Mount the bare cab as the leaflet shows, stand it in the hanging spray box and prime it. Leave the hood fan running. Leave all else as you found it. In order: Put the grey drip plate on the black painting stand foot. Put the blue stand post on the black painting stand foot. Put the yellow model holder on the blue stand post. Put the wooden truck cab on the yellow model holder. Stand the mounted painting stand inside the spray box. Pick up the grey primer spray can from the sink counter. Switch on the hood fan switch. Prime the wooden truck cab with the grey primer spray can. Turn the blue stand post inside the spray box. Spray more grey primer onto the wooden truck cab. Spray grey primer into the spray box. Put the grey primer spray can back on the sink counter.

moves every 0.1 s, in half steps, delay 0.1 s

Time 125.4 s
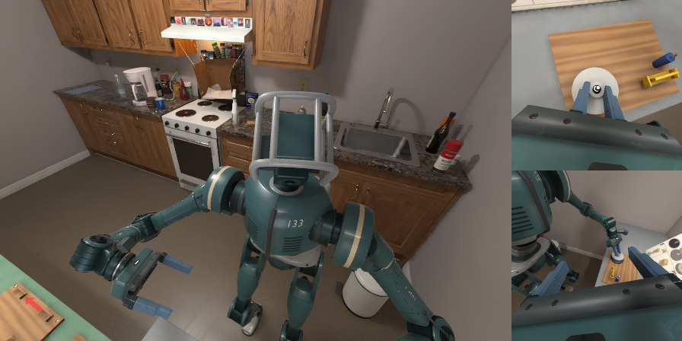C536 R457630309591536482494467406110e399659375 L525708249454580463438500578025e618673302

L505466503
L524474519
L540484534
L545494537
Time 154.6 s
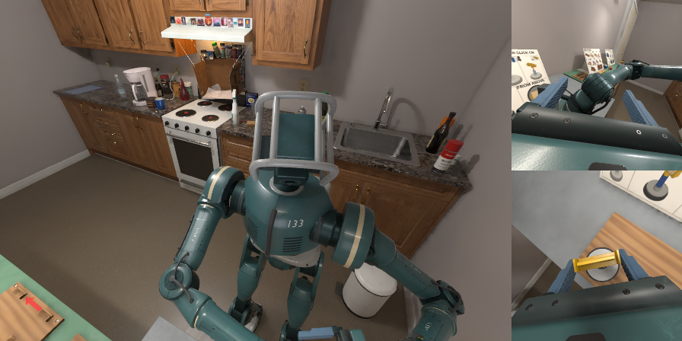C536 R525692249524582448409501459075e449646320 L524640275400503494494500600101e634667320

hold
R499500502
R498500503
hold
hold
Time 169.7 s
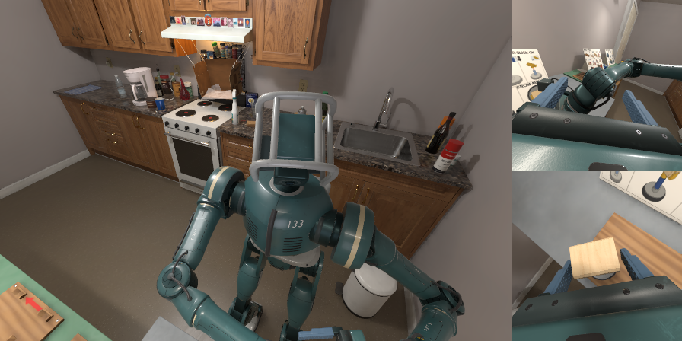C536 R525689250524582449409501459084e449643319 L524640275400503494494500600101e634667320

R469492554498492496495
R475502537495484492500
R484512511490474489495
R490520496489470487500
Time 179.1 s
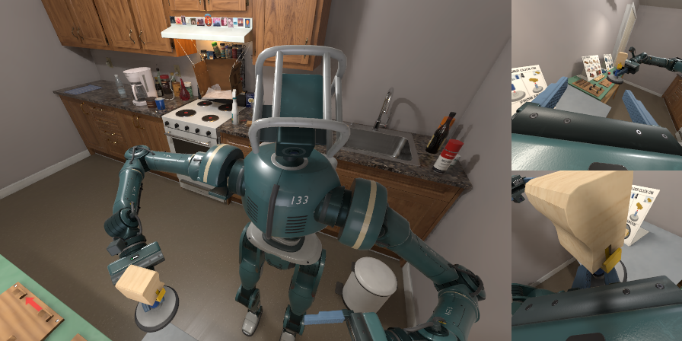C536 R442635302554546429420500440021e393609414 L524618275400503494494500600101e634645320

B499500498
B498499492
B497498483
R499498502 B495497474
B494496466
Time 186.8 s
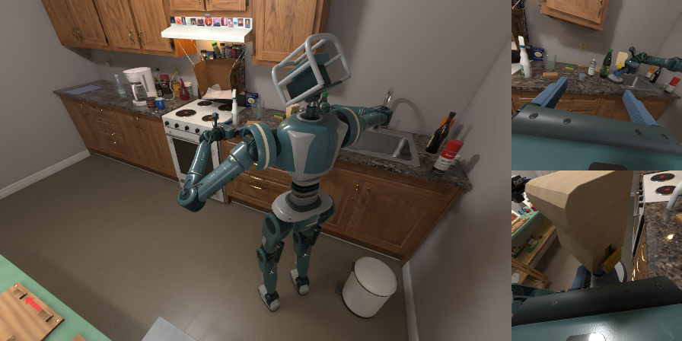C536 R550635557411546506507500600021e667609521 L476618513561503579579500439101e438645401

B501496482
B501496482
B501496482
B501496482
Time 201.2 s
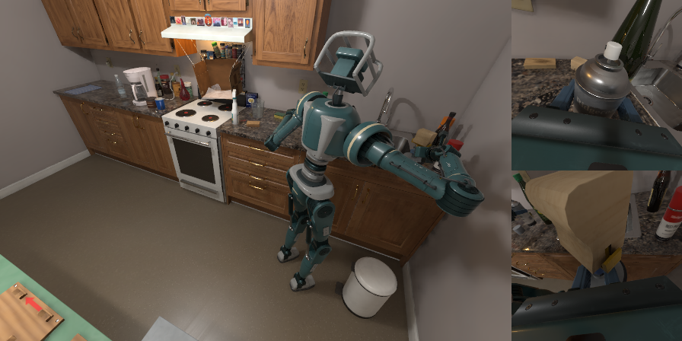C536 R696635478514546588599500484021e648609365 L600655641574528561564501423066e525665546

L533476431502538497500
L537474431502538497500
L538476434502538497500
L538476434503536495500
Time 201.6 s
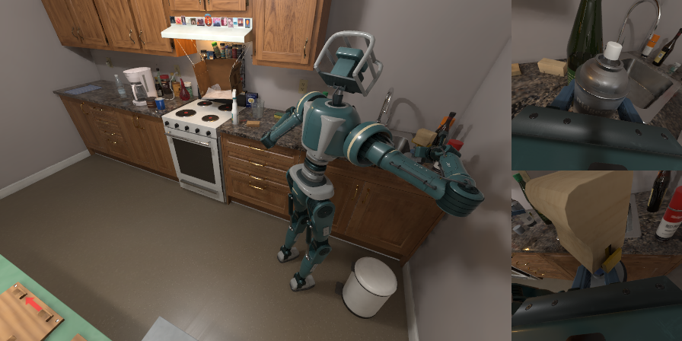C536 R696635478514546588599500484021e648609365 L608650627588526539540501408066e519659546

L541476433503536495500
L542474434500538496500
L544474436500538496500
L544474436500538493500
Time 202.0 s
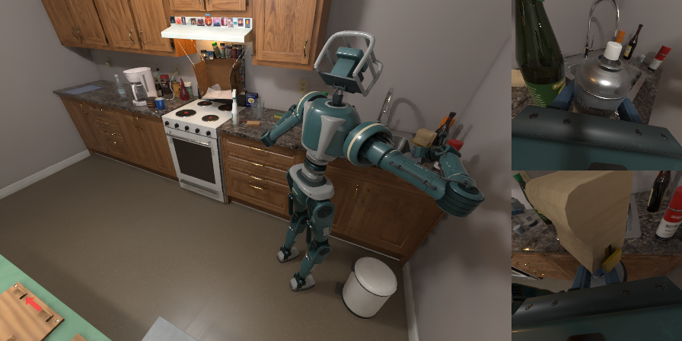C536 R696635478514546588599500484021e648609365 L618644611597522511511501401066e519659551

L544474436500538493500
L546474437500536493500
L545474438500536493500
L545476438500536493500
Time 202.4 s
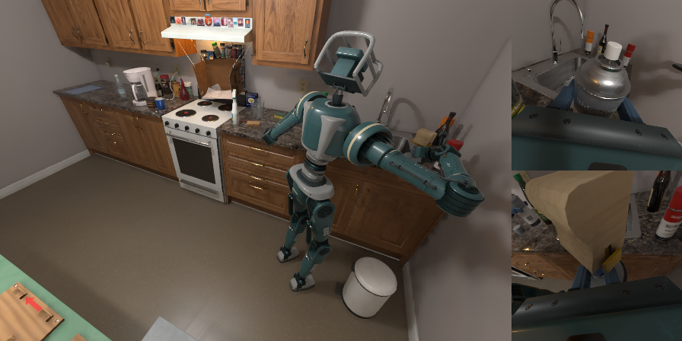C536 R696635478514546588599500484021e648609365 L627640599598518487487501401066e522660557

L546474439497536493500
L545474441497536493500
L544474443497536493500
L547474442497536493500
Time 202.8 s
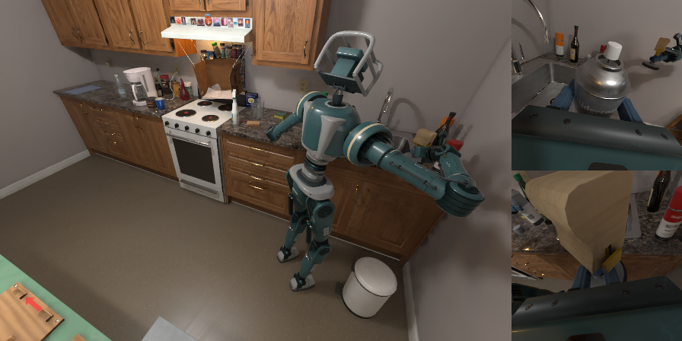C536 R696635478514546588599500484021e648609365 L637635586591513461461501408066e528661570

L547474442497536493500
L546476444496536495500
L546476444494536494500
L546474444494536494500
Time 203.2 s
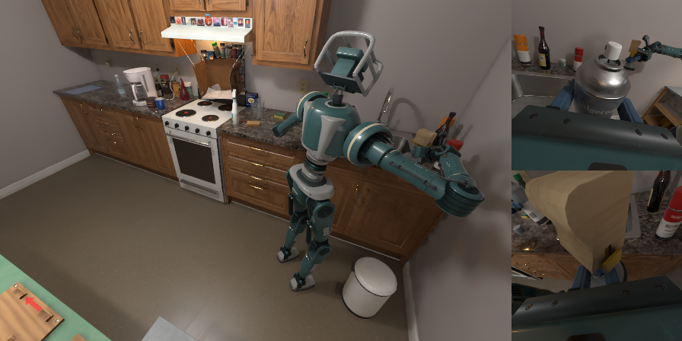C536 R696635478514546588599500484021e648609365 L647630574578508438437500422066e539660584

L546474448494536494500
L546474448494536494500
L546474448493536496500
L542476451495534497500
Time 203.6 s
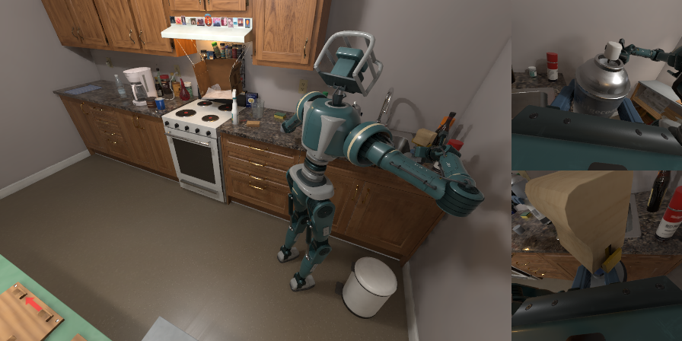C536 R696635478514546588599500484021e648609365 L657624562558502419419500442067e557658596

L534480460495528497500
L525484471497520498500
L514490485
L503496495498502499500
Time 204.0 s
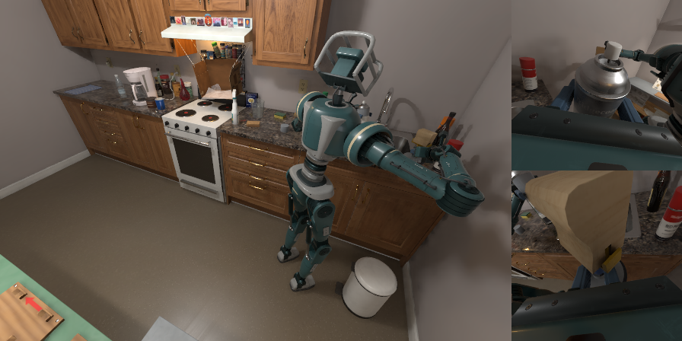C536 R696635478514546588599500484021e648609365 L664621554542499409409500458066e574657600

hold
hold
L500496500 B500500501
B498503506
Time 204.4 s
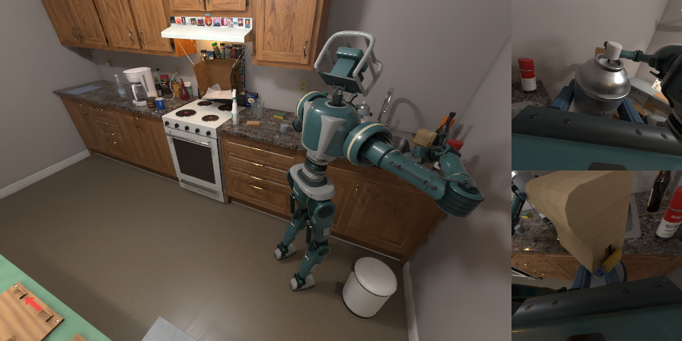C536 R696635478514546588599500484021e648609365 L664621554542498409409500458066e575658599

L500498500 B493507516
B488512528
B483517539
B479521548
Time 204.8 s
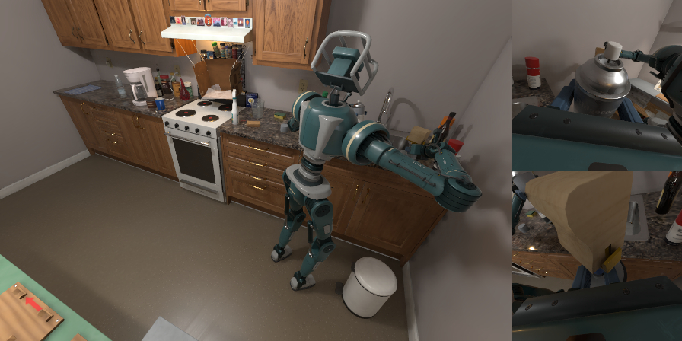C536 R692635487509545589599500490021e650609370 L656621561547498412412500453067e567658601

B474525558
B471528566
B468531572
B466532576
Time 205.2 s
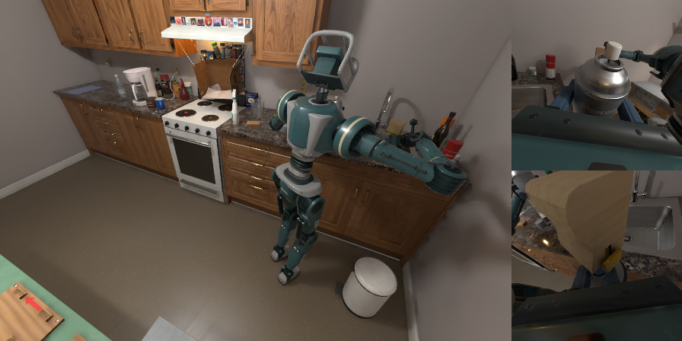C536 R675635512493545589600500508021e655609388 L627621579562498422422500438067e534658603

B465533579
B464533581
B465533580
B466532576
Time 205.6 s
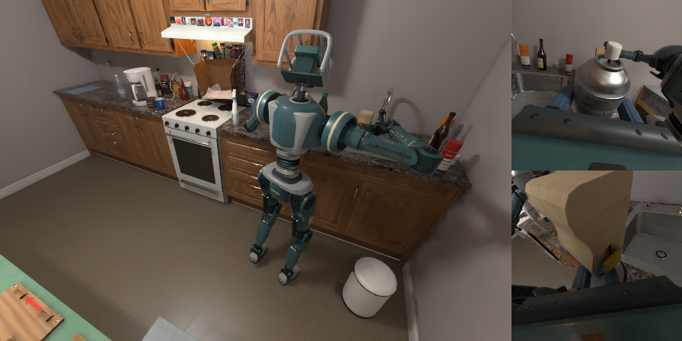C536 R647635541473546585595500531021e656609415 L584621595579498438438500421067e489658596

B468530572
B471527566
B474525559
B478522550
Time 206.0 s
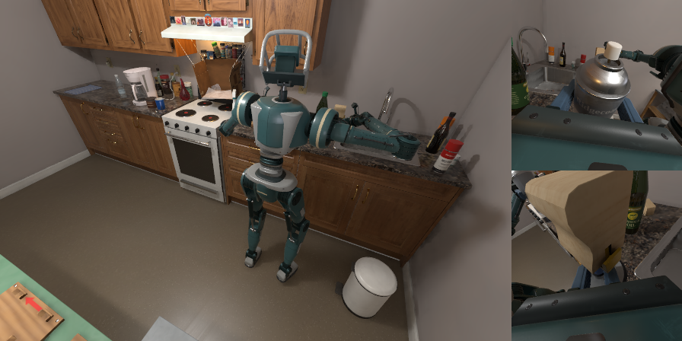C536 R616635560456546577587500550021e651609440 L544621600590498456456500410067e450658581

B483517540
B488513530
B493508518
hold
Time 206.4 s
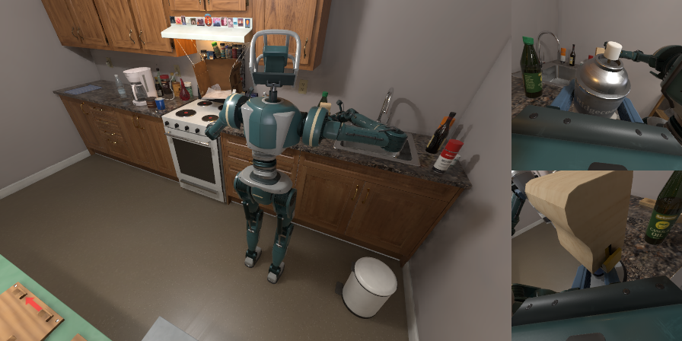C536 R599635568448546572581500559021e646609454 L522621599594498466466500406066e429658568

B499501500
B500503498
B499506498
B499509498
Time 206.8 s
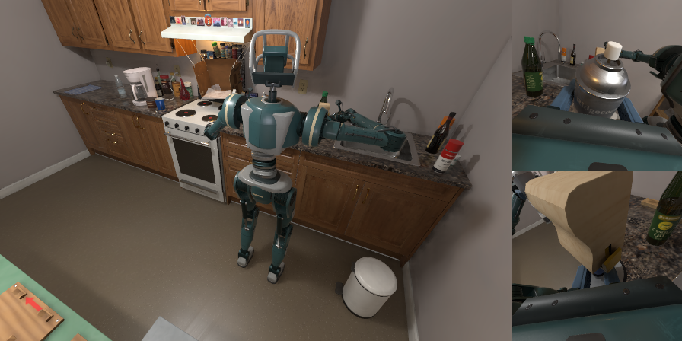C536 R598635568447545572581500559021e645609455 L522621599594498466466500406066e427658567

B498512497
B498514495
B498516494
B498518493
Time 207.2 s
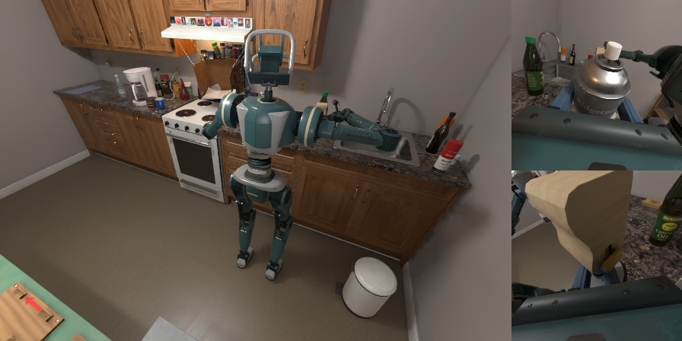C536 R594635568448546573581500558021e640609455 L518621601594498465465500406067e423658569

B497520493
B497522492
B497524491
B497526490
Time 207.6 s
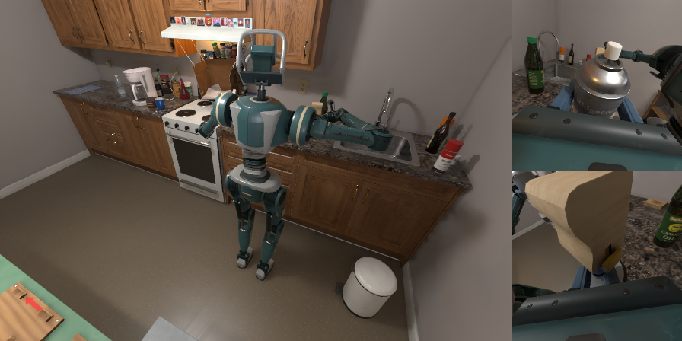C536 R587635569450545574583500556021e632609455 L512621603593498463463500407067e417658574

B496528490
B496530490
B496532489
B496533488
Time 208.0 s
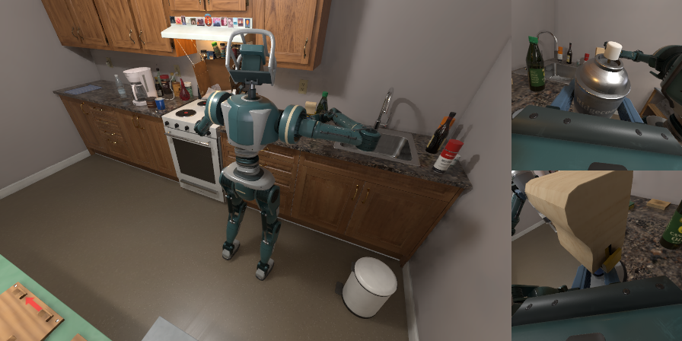C536 R578635571452545575584500554021e619609455 L503621607592498460460500408067e408658581

B496534487
B495535487
B495536487
B495538487
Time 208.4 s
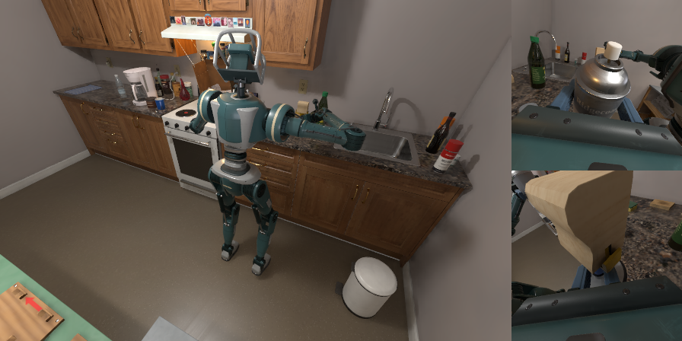C536 R567635573455545577586500550021e604609456 L494621612590498457457500410067e397658589

B496539486
B495540485
B495540485
B495541485
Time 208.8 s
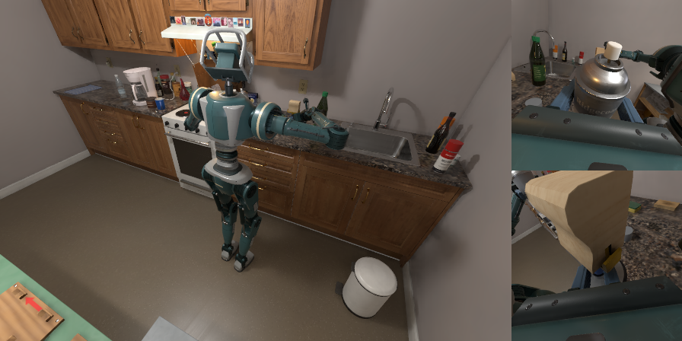C536 R554635577458546579588500547021e587609458 L483621619588498453453500412067e386658599

B495541485
B495541485
B495541485
B495540486
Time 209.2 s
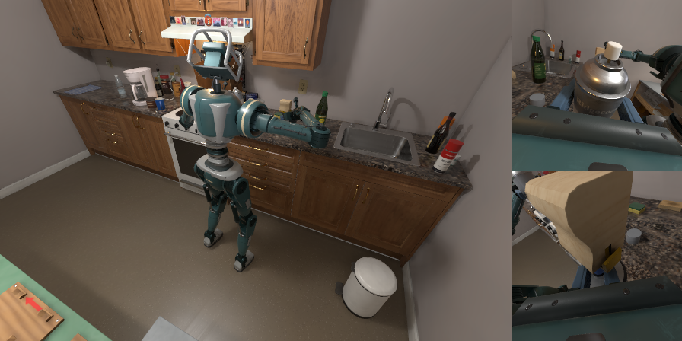C536 R541635581462546581590500543021e568609460 L472621626586498449449500414067e374658611

B495541485
B495540485
B495541485
B495539486
